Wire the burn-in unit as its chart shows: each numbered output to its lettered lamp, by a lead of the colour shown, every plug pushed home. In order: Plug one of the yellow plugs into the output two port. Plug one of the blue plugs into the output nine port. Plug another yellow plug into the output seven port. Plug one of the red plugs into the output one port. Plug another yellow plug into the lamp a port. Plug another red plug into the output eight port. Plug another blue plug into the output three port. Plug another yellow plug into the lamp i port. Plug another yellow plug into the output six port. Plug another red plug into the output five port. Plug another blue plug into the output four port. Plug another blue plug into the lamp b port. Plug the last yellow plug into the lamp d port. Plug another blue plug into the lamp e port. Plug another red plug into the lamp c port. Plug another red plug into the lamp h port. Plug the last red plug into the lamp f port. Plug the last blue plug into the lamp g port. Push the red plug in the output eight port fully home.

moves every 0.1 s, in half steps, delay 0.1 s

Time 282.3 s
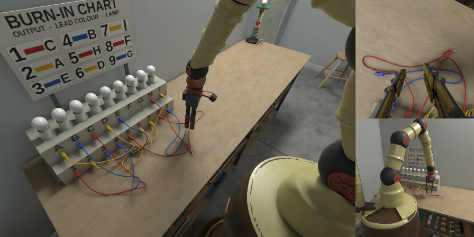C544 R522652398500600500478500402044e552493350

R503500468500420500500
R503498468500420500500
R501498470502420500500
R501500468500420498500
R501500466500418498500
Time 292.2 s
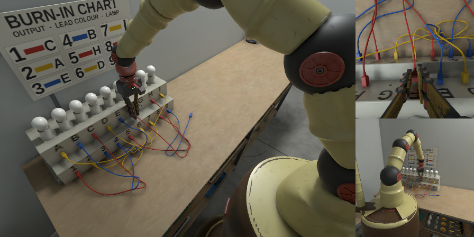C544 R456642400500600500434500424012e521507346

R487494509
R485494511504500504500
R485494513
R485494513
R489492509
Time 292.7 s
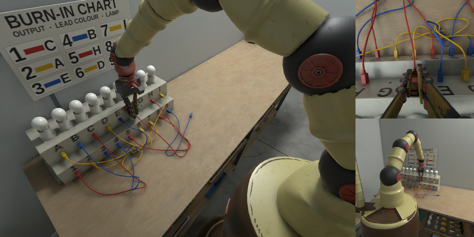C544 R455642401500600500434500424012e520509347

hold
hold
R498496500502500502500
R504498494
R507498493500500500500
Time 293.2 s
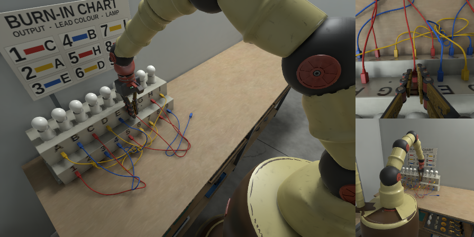C544 R455642401501600500435500424012e520509347

hold
hold
R502494496500500500500
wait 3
R502494496500500500513
hold
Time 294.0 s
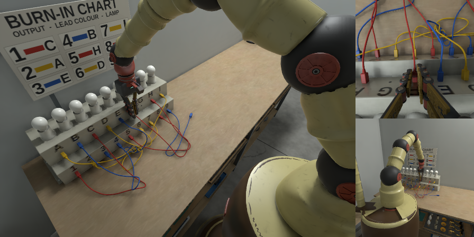C544 R455642401501600500434500424012e520508347

hold
hold
hold
R502498498
hold
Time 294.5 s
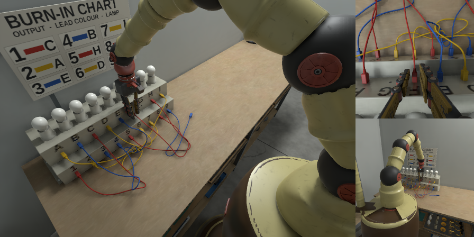C544 R455641401501600500434500424025e520508347

R504488496
R509474493
R516458495
R528450502500500500519
R555458519500510500500
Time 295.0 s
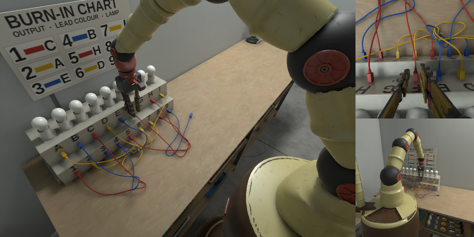C544 R457636401500600500434500424025e522505345

R586474533498526500500
R609492543498540500500
R614500548500546500500
R615506546500552500500
R613506544500558498500
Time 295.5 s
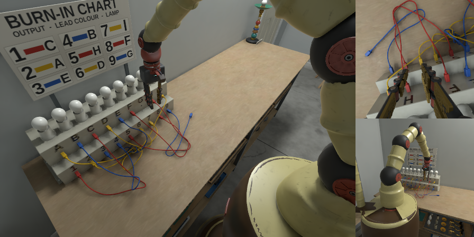C544 R482632411499600500415499447038e536497348

R615506544500560498500
R615506546502560498500
R615512544500560498500
R611522543500558498500
R591544538502552498500
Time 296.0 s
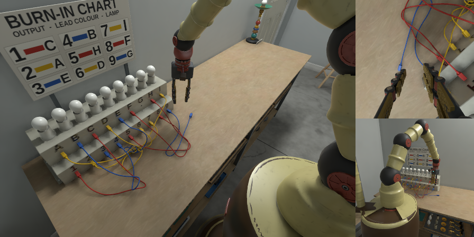C544 R512636423499600499400499500044e550494355

R568570526502546498500
R539578513500534498500
R516570505500524500500
R502540500502512500500
R500514494
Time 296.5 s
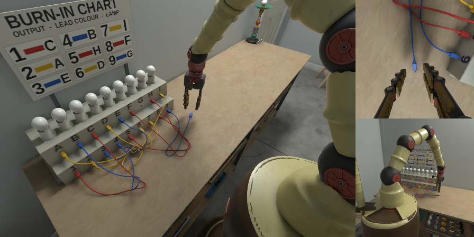C544 R524653428500600499406500533044e554503365

hold
hold
R500514496500498500478
R499534494500494500500
R499552494500492498500
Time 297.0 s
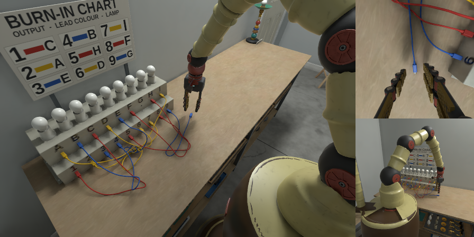C544 R524656427500600500405500532044e554505366

R498552496502494500500
R500546496
R502530496
R502514498
hold
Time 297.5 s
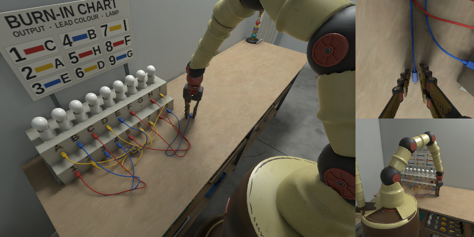C544 R524668427500600500404500529022e551513370

R500500498500500500478
hold
hold
hold
hold
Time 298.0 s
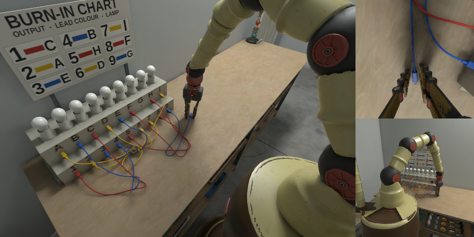C544 R524668427500600500404500529020e551513371

hold
hold
hold
hold
hold
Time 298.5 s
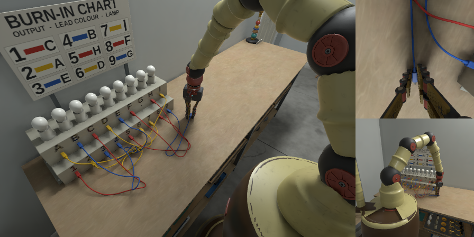C544 R524669427500600500404500529012e551513371

hold
hold
R500472496
R500444496502496500500
R500410498502486500500
R499392494500472500500
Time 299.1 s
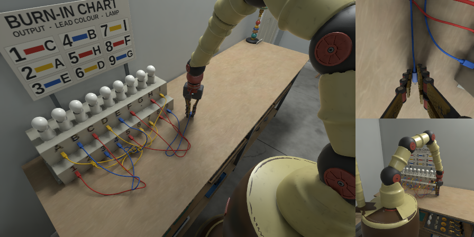C544 R524664427500600501404500528012e552510368

R479384486500458500500
R456392474500448498500
R425422460502440498500
R402454448502436498500
R391482441502434500500
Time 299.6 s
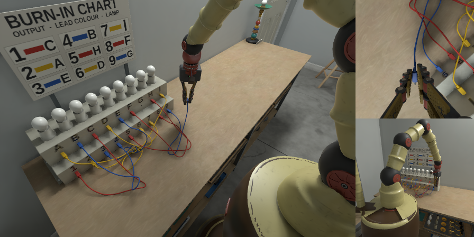C544 R515638422499600502401500489012e552494355

R387492440502436502500
R386498442502438502500
R386502450502442502500
R390514471500452502500
R402524492500464502500
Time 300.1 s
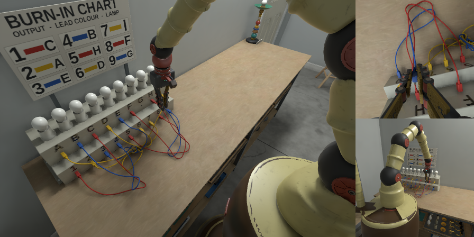C544 R485636408498600504422501437012e538495347

R429526512500480504500
R458522519
R483510515
hold
hold
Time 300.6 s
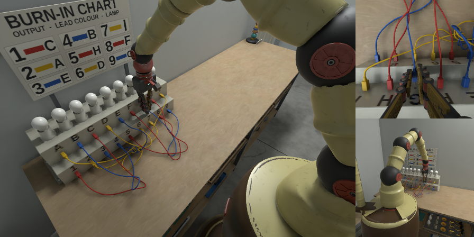C544 R469643410497600503434500425012e529505351

hold
hold
R498498500
R496496502500500498500
R494496503
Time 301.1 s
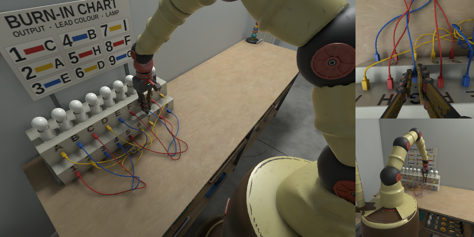C544 R469643411496600503434500425012e529505351

R492496503
R492496503
R492494505502498502500
R492494505
R489494507502500502500
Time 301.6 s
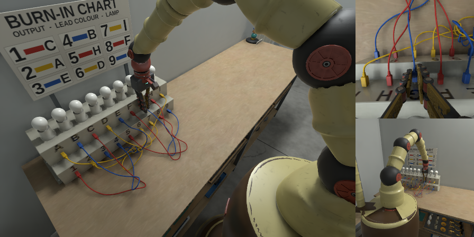C544 R467643412497600503434500425012e527507351

R487492509
R485492511504500504500
R483492513
R483492513
hold
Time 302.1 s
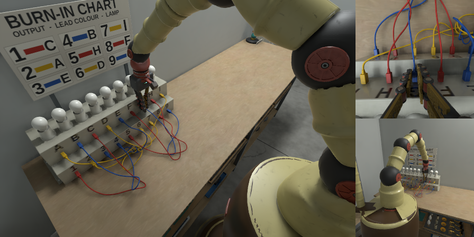C544 R465643413497600503434500425012e527508352

hold
R498496502502500502500
R504498496500500500500
R506498495
hold
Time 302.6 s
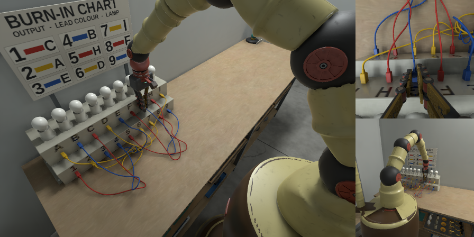C544 R465643413497600503434500425012e526508352

hold
R504498494500500500513
hold
hold
hold
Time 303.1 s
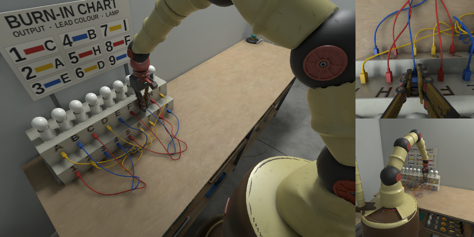C544 R465643413497600503434500425013e527507352

hold
hold
R502490496
R506476495
R511460493
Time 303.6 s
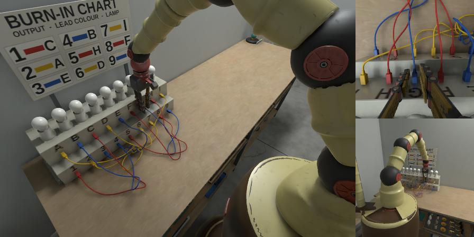C544 R466643413497600503434500425025e527507352

R515446491
R533444489500500500535
R566450481498500498500
R595466474
R609480471498500498500
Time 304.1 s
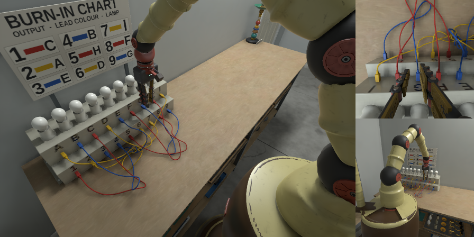C544 R474631411497600503434500425025e534497347

R615490469498500498500
R617494468496500496500
R611494469
R603494472498500496500
R586494475498500496500
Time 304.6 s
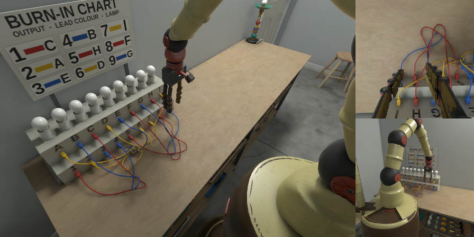C544 R503628403498600501434500425060e550485341

R566496481
R541496487
R519496494
hold
R500498498
